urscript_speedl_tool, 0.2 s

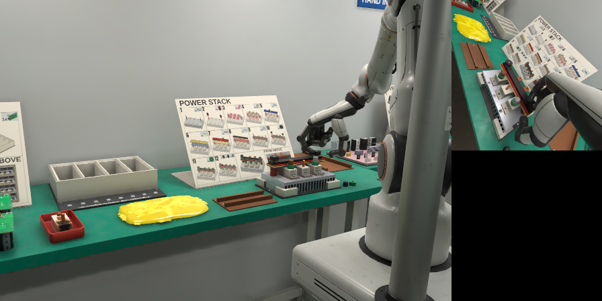R 318 305 1267, -2 100 1, -90 -2 44, 26, tips 25 34 154, 24 102 157, 9 62 105, -14 57 94, -30 55 85. Base. Camera 398, 0 22 97, 100 -2 0

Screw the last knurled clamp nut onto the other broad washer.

speedl(in_tool([-0.065, 0.014, 0.000, 0.00, 0.00, 0.00]), a=5)
rq_move(206)
set_thumb([-0.009, -0.005, 0.001])
set_index([0.000, 0.000, 0.000])
set_middle([0.000, 0.000, 0.000])
set_ring([0.000, 0.000, 0.000])
set_little([0.000, 0.000, 0.000])
set_base([0.000, 0.000, 0.00])
